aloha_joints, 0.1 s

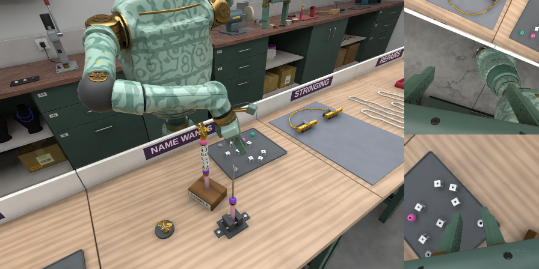R joints 82 30 -99 102 -135 65 12, 491 -45 102, 28 32 -91, 76 -65 0, 29. L joints 22 133 0 130 162 -93 56, 283 351 395, 0 0 -100, 0 -100 0, 110. Torso joints 372. Base. Camera 858 -472 564, -65 48 -59, 63 78 -7
[0.382, 2.328, -0.008, 2.277, 2.826, -1.616, 0.983, 1.00, 1.427, 0.525, -1.720, 1.775, -2.361, 1.135, 0.217, 0.27, 0.372, 0.000, 0.000, 0.000]

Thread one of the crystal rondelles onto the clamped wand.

[0.383, 2.328, -0.008, 2.277, 2.825, -1.616, 0.983, 1.00, 1.354, 0.547, -1.736, 1.773, -2.456, 1.102, 0.303, 0.27, 0.372, 0.000, 0.000, 0.000]
